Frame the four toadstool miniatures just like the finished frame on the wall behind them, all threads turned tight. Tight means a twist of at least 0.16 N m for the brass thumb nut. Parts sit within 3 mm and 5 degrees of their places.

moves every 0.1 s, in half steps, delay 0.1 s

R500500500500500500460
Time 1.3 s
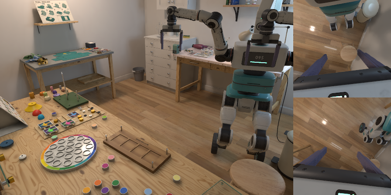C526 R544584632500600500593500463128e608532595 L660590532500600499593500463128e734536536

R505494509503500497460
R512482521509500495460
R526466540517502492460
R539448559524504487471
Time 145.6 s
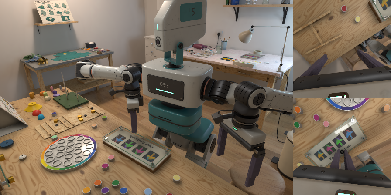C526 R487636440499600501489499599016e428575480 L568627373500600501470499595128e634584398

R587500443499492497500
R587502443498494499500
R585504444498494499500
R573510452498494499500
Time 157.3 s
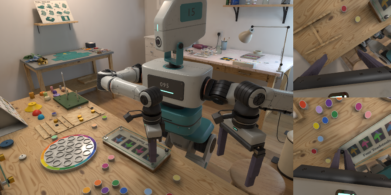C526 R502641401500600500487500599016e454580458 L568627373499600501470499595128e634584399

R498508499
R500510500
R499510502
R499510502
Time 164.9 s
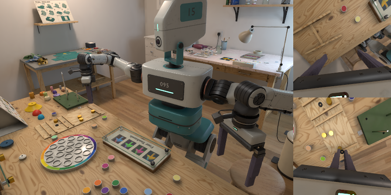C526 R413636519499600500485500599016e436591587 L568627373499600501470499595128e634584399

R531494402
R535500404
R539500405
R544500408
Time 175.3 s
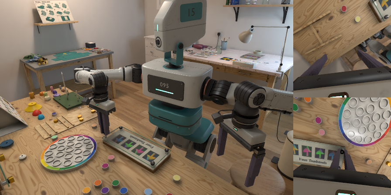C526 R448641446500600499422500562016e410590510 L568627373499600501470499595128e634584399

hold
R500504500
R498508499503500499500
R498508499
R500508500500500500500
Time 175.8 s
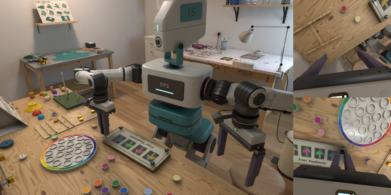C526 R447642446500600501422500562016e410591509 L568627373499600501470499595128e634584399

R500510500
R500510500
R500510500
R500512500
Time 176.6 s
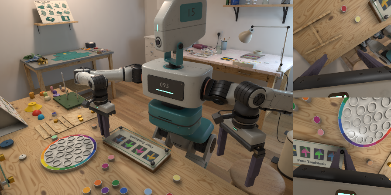C526 R447644446500600500422500562016e410591510 L568627373499600501470499595128e634584399

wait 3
R500498500
R500496500
R499496502
R499500502
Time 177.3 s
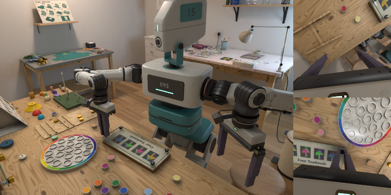C526 R447643446500600500422500562016e410591510 L568627373499600501470499595128e634584399

R499504502
R500508500
R500510500
R500510500
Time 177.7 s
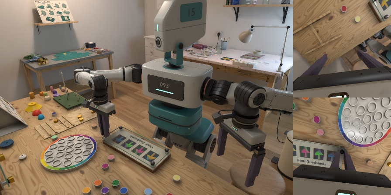C526 R447645446500600500422500562016e410592510 L568627373499600501470499595128e634584399

R500510500
R499508502500500500510
R499508502
R500500500
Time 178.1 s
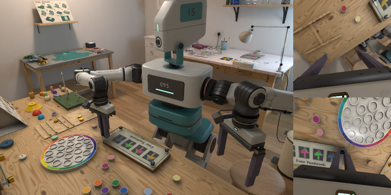C526 R447645446500600500422500562020e410592510 L568627373499600501470499595128e634584399

hold
hold
hold
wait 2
R500486500
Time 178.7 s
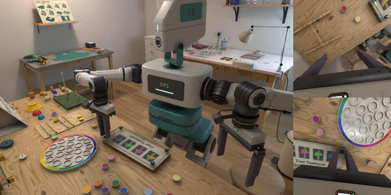C526 R447645446500600500422500562026e410592510 L568627373499600501470499595128e634584399

R497472503500498500506
R483460519500488500500
R467458540500478500500e492476551
R451472559500472500500e490478579
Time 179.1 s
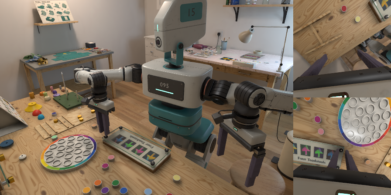C526 R445639449500600500418500557032e409588515 L568627373499600501470499595128e634584399

R441486572500468500500e493496593
R437496577500466500500e498510596
R435500576500464500500e504512596
R435500576502464501500
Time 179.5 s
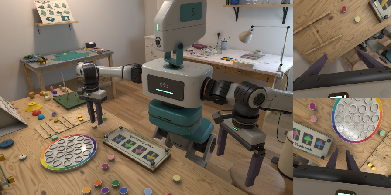C526 R430636467500600499405500531032e409589537 L568627373499600501470499595128e634584399

R434500578502466501500
R436502578502466501500
R437500577502464501500
R435500576502464501500
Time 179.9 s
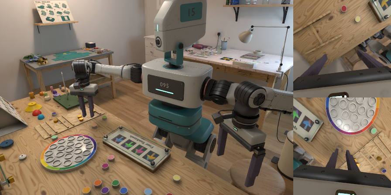C526 R417636482500600499400500509032e413592556 L568627373499600501470499595128e634584399

R435504576500466500500
R437514575500466500500
R443524568502466501500
R456536553502470501500
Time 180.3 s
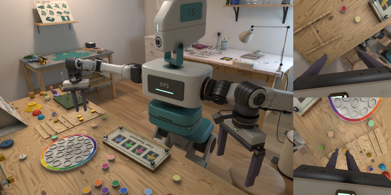C526 R401639501501600499402501479032e421594570 L568627373499600501470499595128e634584399

R472546533501476503500
R484540517501482503500
R495528506500488500500
R500514500
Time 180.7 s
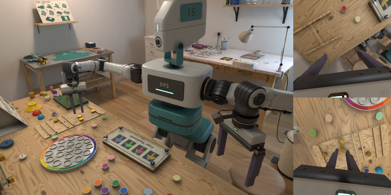C526 R397646505500600500406500466032e424595574 L568627373499600501470499595128e634584399

hold
hold
hold
R500506500
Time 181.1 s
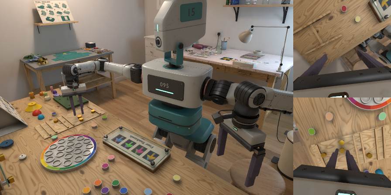C526 R397648505500600500406500465032e424595574 L568627373499600501470499595128e634584399

R500514500
R500520500
R500522500
R500518500
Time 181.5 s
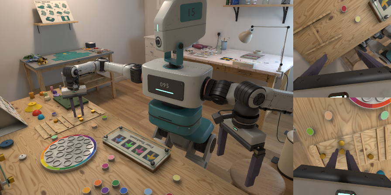C526 R397652505500600500406500465032e424595575 L568627373499600501470499595128e634584399

R500512500
hold
R500502500
R500502500500500500480
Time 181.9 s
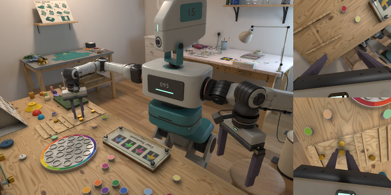C526 R397653505500600500406500465032e424595575 L568627373499600501470499595128e634584399

hold
hold
hold
hold
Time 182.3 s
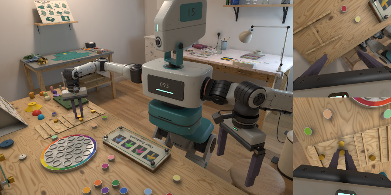C526 R397653505500600500406500465022e424595575 L568627373499600501470499595128e634584399

hold
R500482500
R503462497500498500500
R513438486500486500500
R523426473502472501500
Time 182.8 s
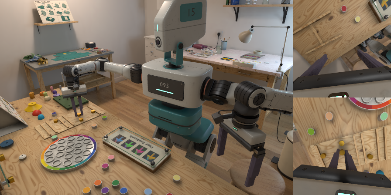C526 R399643503500600499409500458022e423594573 L568627373499600501470499595128e634584399

R543438449502466501500
R561460429500464500500
R570482420500462500500
R574496419500462500500e468490426
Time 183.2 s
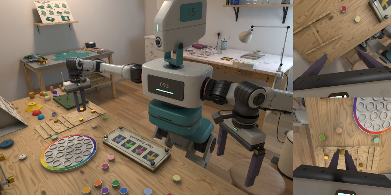C526 R413636488499600500425499434022e415593560 L568627373499600501470499595128e634584399

R578500421499464497500e471486423
R579500424499464497500
R580500426498462499500
R583500428498462499500
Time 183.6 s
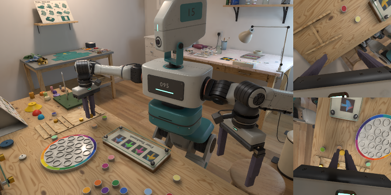C526 R430636471499600500447500415022e409591542 L568627373500600501470499595128e634584399

R586500431498464499500
R588500432500464500500e497482400
R591500436501464498500e507466402
R590500438499464497500e515470404
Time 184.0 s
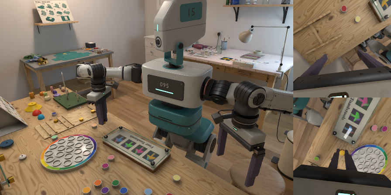C526 R448636458499600501469500405022e409587519 L568627373500600501470499595128e634584398

R591500440498462499500e521482402
R592500443498462499500
R594500444498464499500
R596500445498464499500
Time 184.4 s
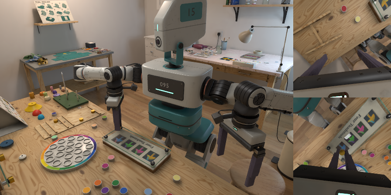C526 R471636444499600500501500400022e416583496 L568627373500600501470499595128e634584399

R597500447501464498500
R596500449501462498500
R598500450498462499500
R599500451498464499500
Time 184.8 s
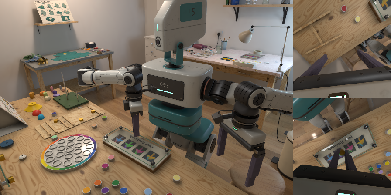C526 R490636434499600501526501404022e430582475 L568627373500600501470499595128e634584399

R598502453498464499500
R596504454498464499500
R585510457498468499500
R569516463498472499500
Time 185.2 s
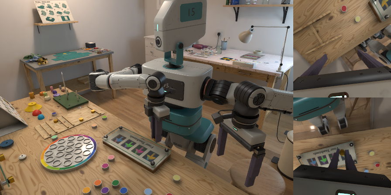C526 R514638423499600501553501415022e448582461 L568627373500600501470499595128e634584399

R544520476498480499500
R521520488498488499500
R509512495
hold
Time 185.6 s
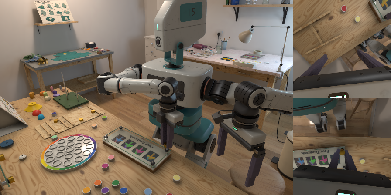C526 R518641420499600500560500420022e454584458 L567627373499600501470499595128e634584399

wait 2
R498502499
R498506499
R498508499
R498508499
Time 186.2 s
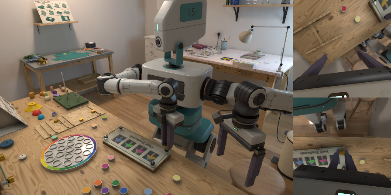C526 R518642420499600500560500420022e454584458 L568627373499600501470499595128e634584399

R498508499
R500508500
R500510500
R500510500
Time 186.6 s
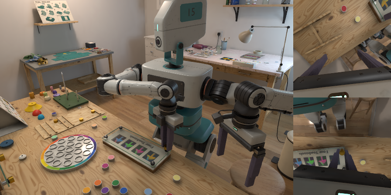C526 R518643420500600500560500420022e454585457 L568627373499600501470499595128e634584399

R500508500
R500500500
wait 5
R500500500501544498500
R500500500501588498500
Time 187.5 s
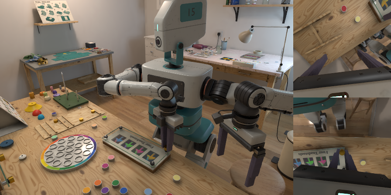C526 R518644420500600500556500417022e454585458 L568627373499600501470499595128e634584399

R500500500501602498500
R498502499500602500500
R498502499500604500500
R498502499500604500500
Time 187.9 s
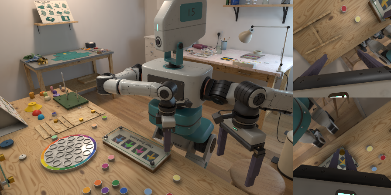C526 R518644420501600500472500404022e453583458 L568627373499600501470499595128e634584399

R498502499500604500500
R498502499502604501500
R498502499502604501500
R498502499500604500500
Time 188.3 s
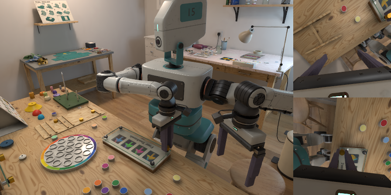C526 R518644420500600500412501453022e453580459 L568627373499600501470499595128e634584399

R498502499500604500500
R498502499502604501500
R498502499500604500500
R498502499500602500500
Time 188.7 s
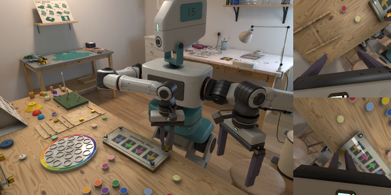C526 R518644420501600500405501530022e454577459 L568627373499600501470499595128e634584399

R498502499502602501500
R498502499502604501500
R498502499499604502500
R498502499499604502500
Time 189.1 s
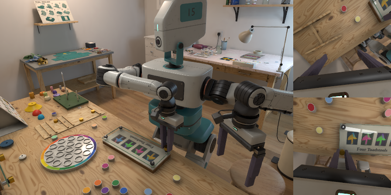C526 R518644420501600500454500589022e454573460 L568627373499600501470499595128e634584399

R497502501502604501500
R497502501502596501510
R497502501501560503508
hold
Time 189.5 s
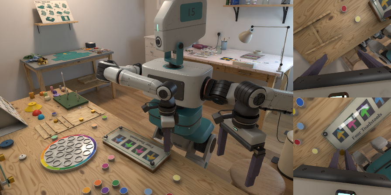C526 R518644420501600500518500598028e455569461 L568627373499600501470499595128e634584399

hold
R500500500500492500500
R501498498500454500500
R501498498500414500500
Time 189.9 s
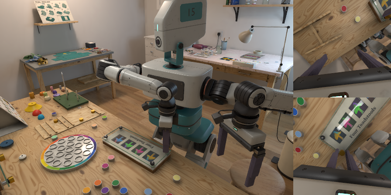C526 R518644420500600500512500599030e455569461 L568627373499600501470499595128e634584399

R502500501500396500500
R502502501500394500500
R500502500500394500500
R500500500500392500500
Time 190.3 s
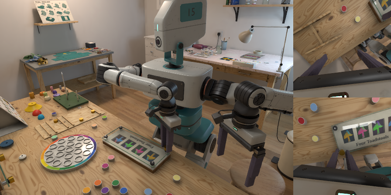C526 R518644420500600500439500579030e454574460 L568627373499600501470499595128e634584399

R500500500501392498500
R500500500500394500500
R500500500498394499500
R500500500500392500500
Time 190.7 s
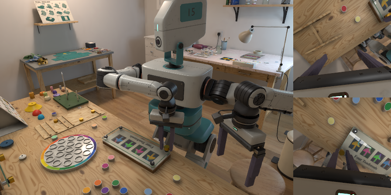C526 R518644420500600500400500498030e453578459 L568627373499600501470499595128e634584399

R500500500500392500500
R502500501501394498500
R500500500500394500500
R498500499500392500500
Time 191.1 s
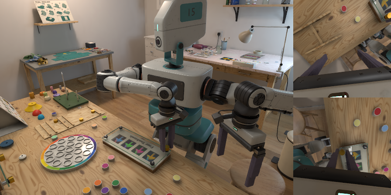C526 R518644420500600501426501433030e453581458 L568627373499600501470499595128e634584399

R500500500500392500500
R500500500500394500500
R500500500500394500500
R500500500501392498500
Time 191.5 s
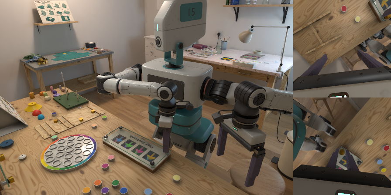C526 R518644420500600500499500400030e453584458 L568627373499600501470499595128e634584399

R500500500501392498500
R500500500498394499500
R500500500498394499500
R500500500500394500500
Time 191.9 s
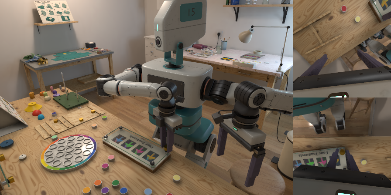C526 R518644420501600500573499431030e453586458 L568627373499600501470499595128e634584399

R500500500500392500500
R500500500500392500500
R500502500500394500500
R500502500500394500500
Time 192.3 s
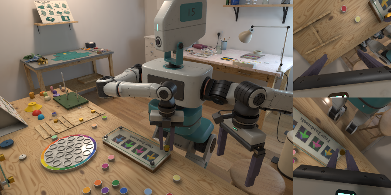C526 R518644420501600501599499516030e453588457 L568627373499600501470499595128e634584399

R500500500500392500500
R500498500498400499500
R500500500498438499500
hold
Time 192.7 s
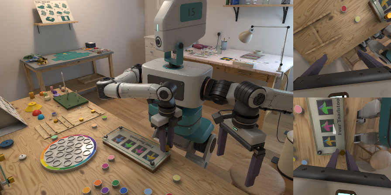C526 R518644420501600500568499573030e453589457 L568627373499600501470499595128e634584399

R500500500
R500500500499500502482
hold
hold
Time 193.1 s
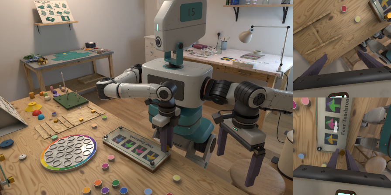C526 R518644420500600500566500576030e453589457 L568627373499600501470499595128e634584399

hold
hold
hold
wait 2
R500500500500546500500
